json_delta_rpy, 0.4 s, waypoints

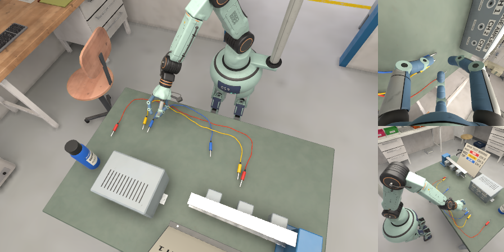R 496 -259 105, 69 -13 -72, 61 -43 66, 34, tips 0 -25 146, 21 12 146, -21 12 146. Base. Camera 955 168 1005, -43 -24 -87, -38 92 -7

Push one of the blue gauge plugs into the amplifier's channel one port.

{"arm": {"position": {"x": 10.5, "y": -20.4, "z": -28.0}, "rotation": {"roll": 19.0, "pitch": -5.5, "yaw": -9.1}, "index": {"index_x": 0.3, "index_y": 0.1, "index_z": 0.1}, "middle": {"middle_x": -0.3, "middle_y": 0.1, "middle_z": 0.1}}, "base": {"forward": -0.2, "left": -0.3, "turn_left": 0.0}}
